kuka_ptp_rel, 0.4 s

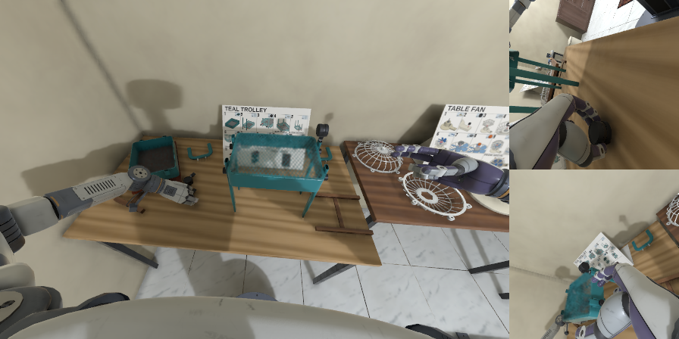R joints -25 60 39 114 131 -59 48, 425 -330 400, 0 100 0, 94 0 -34, 79, tips 15 0 124, 24 93 125, 6 94 126, -10 40 66, -22 39 60. L joints 47 65 -78 82 129 -49 -133, 498 328 24, 44 -16 -88, 34 94 0, 35, tips 14 -21 124, 24 -70 126, 6 -72 125, -9 -40 59, -21 -39 54. Torso joints 690. Base. Head 5 49. Camera 127 6 678, 65 5 -76, 8 -100 0

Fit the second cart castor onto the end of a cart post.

R: GRIP(79.1)
L: PTP_REL {A1 1.07, A2 1.48, A3 0.43, A4 2.29, A5 -0.88, A6 -0.56, A7 2.19}
L: GRIP(19.9)
L: SET_ring({ring_x -0.9, ring_y -1.6, ring_z -2.0})
L: SET_little({little_x -0.3, little_y -1.1, little_z -1.4})
